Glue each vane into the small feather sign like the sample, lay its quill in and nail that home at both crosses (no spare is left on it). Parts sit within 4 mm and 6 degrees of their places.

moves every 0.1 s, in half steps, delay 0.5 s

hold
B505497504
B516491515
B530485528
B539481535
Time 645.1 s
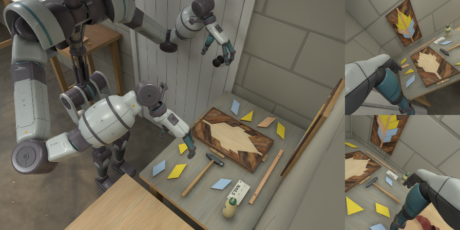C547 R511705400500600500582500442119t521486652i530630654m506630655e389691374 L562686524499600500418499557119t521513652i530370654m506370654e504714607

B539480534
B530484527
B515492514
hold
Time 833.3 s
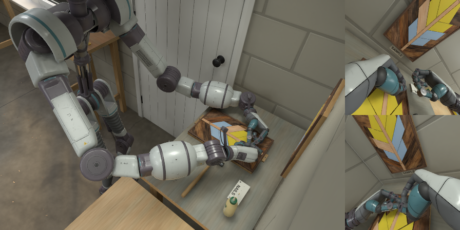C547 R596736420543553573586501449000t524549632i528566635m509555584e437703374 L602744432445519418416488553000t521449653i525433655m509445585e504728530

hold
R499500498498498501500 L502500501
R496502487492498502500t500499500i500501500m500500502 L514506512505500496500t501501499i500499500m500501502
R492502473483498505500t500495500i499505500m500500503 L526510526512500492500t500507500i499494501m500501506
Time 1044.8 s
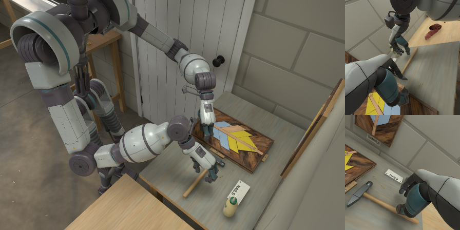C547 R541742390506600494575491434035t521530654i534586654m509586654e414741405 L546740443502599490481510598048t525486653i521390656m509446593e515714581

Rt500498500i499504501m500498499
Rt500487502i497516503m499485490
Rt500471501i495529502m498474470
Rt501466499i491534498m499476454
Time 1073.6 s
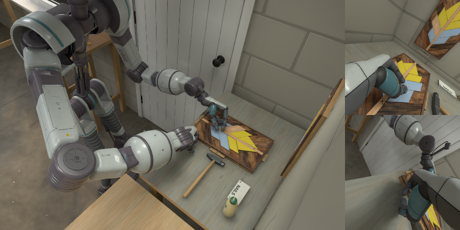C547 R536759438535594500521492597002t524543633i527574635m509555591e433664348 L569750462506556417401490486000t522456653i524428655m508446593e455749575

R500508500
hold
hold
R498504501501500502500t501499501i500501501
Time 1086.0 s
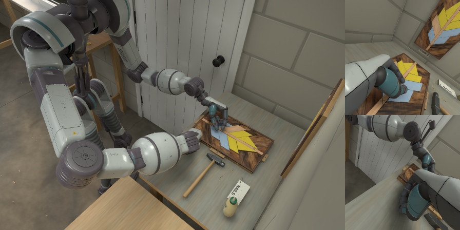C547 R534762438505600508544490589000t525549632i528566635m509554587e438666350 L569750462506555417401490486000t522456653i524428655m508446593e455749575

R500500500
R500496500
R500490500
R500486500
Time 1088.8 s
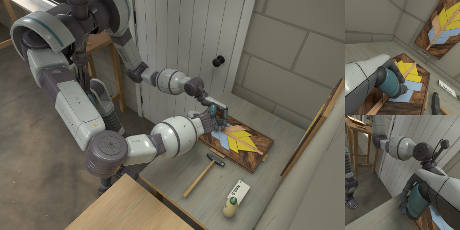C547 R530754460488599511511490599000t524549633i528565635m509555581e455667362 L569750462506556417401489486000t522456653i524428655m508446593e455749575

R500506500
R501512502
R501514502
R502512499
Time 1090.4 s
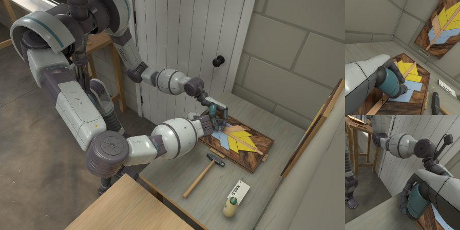C547 R530757460488599511511490599000t524548633i528565635m509555581e455669363 L569750462506556417401490486000t522456653i524428655m508446593e455749575

Rt500501500i500499500
Rt500499500i500501500
hold
Rt500498500i500501500
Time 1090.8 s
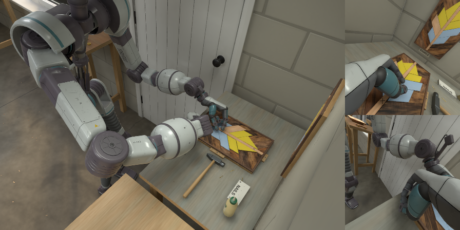C547 R530757460488599511511490599000t524549633i528566635m509555581e455669362 L569750462506556417401490486000t522456653i524428655m508446593e455749575

R499502498i500501500
Rt500495501i500503500
Rt500491501i499508500m500499503
Rt501490501m500500507
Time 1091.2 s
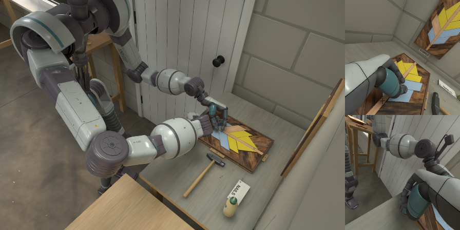C547 R530757460488599511511490599000t523548632i528567635m509555581e455669362 L569750462506556417401490486000t522456653i524428655m508446593e455749575

Rm500500508
Rt501500500m500500507
Rt500503500
Rm499500503
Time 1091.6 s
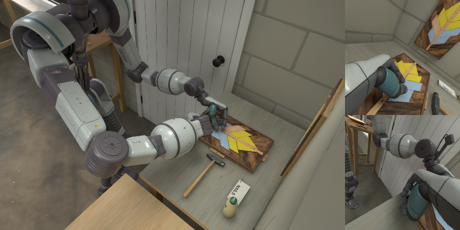C547 R530757460488599511511490599000t523544632i528570635m509555582e455669362 L569750462506556417401490486000t522456653i524428655m508446593e455749575

hold
Rm500500501
hold
R500492500
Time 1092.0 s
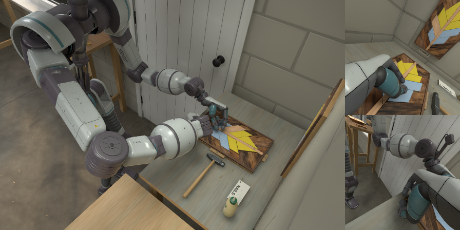C547 R530757460488599511511490599004t524540633i527575635m509554591e454669362 L569750462506556417401490486000t522456653i524428655m508446593e455749575

R500484500
R500478500
R501474502
R509470502e508480498
R515468502
R517472501
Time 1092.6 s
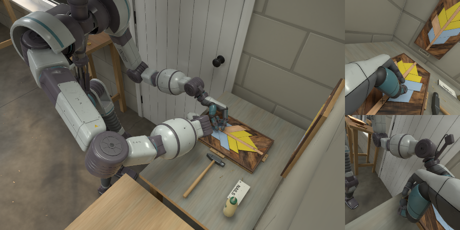C547 R530756460488599511511490599003t524541633i527575635m509554593e454668362 L569750462506556417401490486000t522456653i524428655m508446593e455749575

R513478502
R507488502
R502496499
hold
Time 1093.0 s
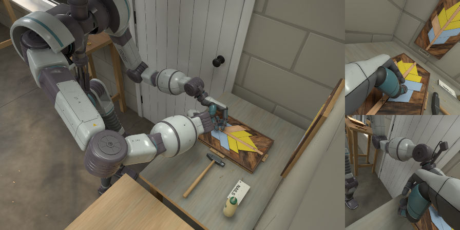C547 R531750460488599511511490599003t524541633i527575635m509554593e455665361 L569750462506556417401490486000t522456653i524428655m508446593e455749575

hold
R507498473497502497500 L501492504505506494500
R512496442494502493500e480482481 L500482508511512488500
R515494416491504492500e471474473 L499474511516518483500
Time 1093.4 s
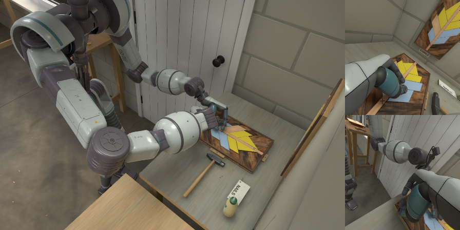C547 R533746460488599511511490599003t524541633i527575635m509554593e457664362 L569750462506556417401490486000t522456653i524428655m508446593e455749575

R516494406489504491500e467476472 L497476511520522482500
R518496399488506489500e464480471 L495478510519524480500
R520494404491504490500e467480474 L492476509519522480500
R515496423491504492500 L485484506521522479500
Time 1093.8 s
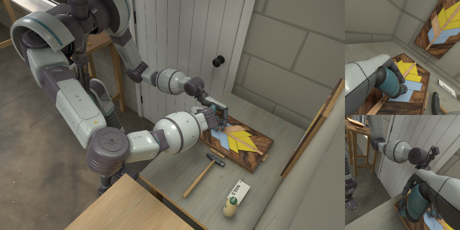C547 R534746456490599510512492599003t524541633i527575636m509554593e454662360 L569749462505557418401493489000t522456653i524428655m508446593e458748578

R510496443492502494500 L482484503521524479500
R506496471 L479486500519524480500
R502500491 L477492499519524480500
L472498498519524480500
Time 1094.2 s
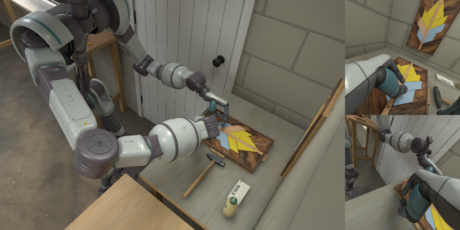C547 R539744436497600503515498599003t524541633i527575636m509554593e447658354 L568744465502568427400508505000t522456653i524428655m508446593e468741589

L469496495519524480500
L467498493520522482500
R498500501500502500500 L467500493520522482500
L467500493519524480500
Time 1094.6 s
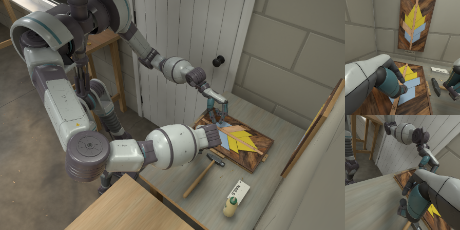C547 R541744426501600499516501599003t524541633i527575636m509554593e445657352 L564742465502578438405521523000t522456653i524428655m508446593e475735598

L467500493519524480500e533468521
L465500494522524481500
L465500494522524481500
L467500493519524480500
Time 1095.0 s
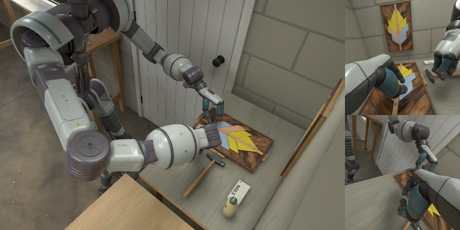C547 R541744426501600499516501599003t524541633i527575636m509554593e445656352 L557742465505586450414529542000t522456653i524428655m508446593e481729603

L467502493519522480500
L465502494520522482500
L464500492520524482500
L465500494521524479500
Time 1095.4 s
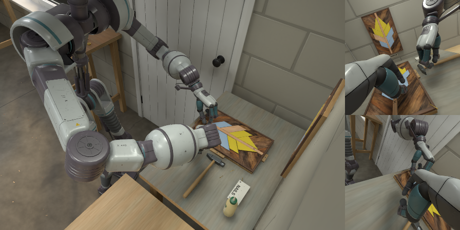C547 R540744426501600499516501599003t524541633i527575636m509554593e445656352 L550742464511592463428533561000t522456653i524428655m508446593e487723607

L465502494521522479500
L465502494520522482500
L465500494520524482500
L465502494519524480500
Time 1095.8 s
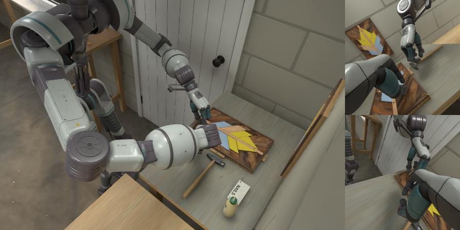C547 R540744426501600499516501599003t524541633i527575636m509554593e444656352 L543742463519595474445533577000t522456653i524428655m508446593e492720607

L465504494519522480500
L467506495520522482500
L474508495520520482500
L480516496513514488500
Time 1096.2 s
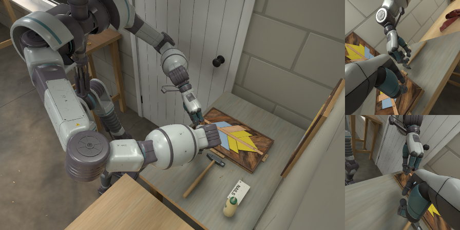C547 R540744426501600499516501599003t524541633i527575636m509554593e445656352 L536743462530594484464527589000t522456653i524428655m508446593e497717606

L484524496507508494500
L489534499504504499500
L496536499
L500522500500500500500
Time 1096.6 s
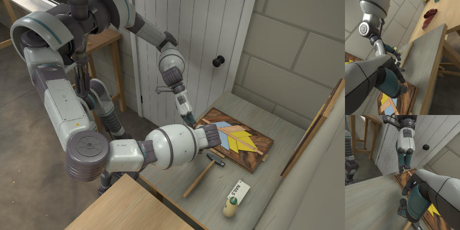C547 R540744426501600499516501599003t524541633i527575636m509554593e445656352 L529743461542590491483517597000t522456653i524428655m508446593e501716603

hold
hold
L500506500t500503500i500498500
L500512500t499506500i499494500
